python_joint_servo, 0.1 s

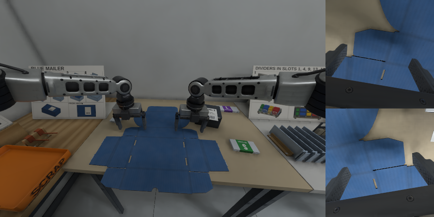R joints 102 24 -112 81 105 -74 53, 506 -102 40, 0 4 -100, 0 -100 -4, 110. L joints 105 33 -115 85 106 -73 47, 507 166 41, 0 -5 -100, 0 -100 5, 110. Torso joints 269. Base. Camera 128 4 402, 83 4 -55, 5 -100 0
right.servo_j([1.783, 0.416, -1.947, 1.420, 1.841, -1.287, 0.925])
right.gripper.move(0.110)
left.servo_j([1.826, 0.573, -2.004, 1.479, 1.851, -1.271, 0.817])
left.gripper.move(0.110)
torso.move(0.269)
base.move(0.000, 0.000, 0.000)

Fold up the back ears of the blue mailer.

right.servo_j([1.745, 0.402, -1.968, 1.413, 1.817, -1.243, 0.933])
left.servo_j([1.781, 0.564, -2.018, 1.472, 1.823, -1.228, 0.822])
